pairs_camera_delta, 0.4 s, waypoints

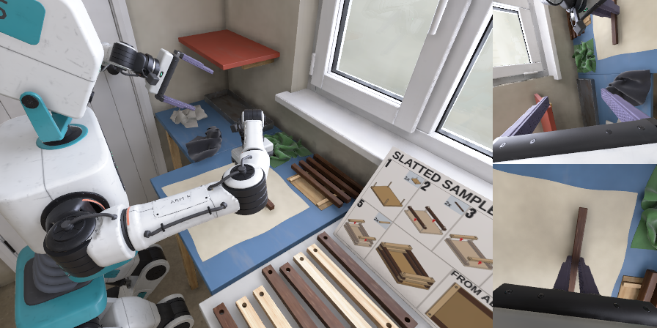R 21 74 971, 1 77 63, 85 -34 40, 17. L -159 -254 951, 70 17 69, -48 83 29, 128. Base. Camera 1452, -1 -77 -63

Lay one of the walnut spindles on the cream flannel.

R: position x=+0 y=+4 z=+3 rotation rx=+0.0 ry=+0.1 rz=-0.1 grip=-17 | L: position x=+0 y=+0 z=+0 | base forward=+0 left=+0 turn_left=+0.0
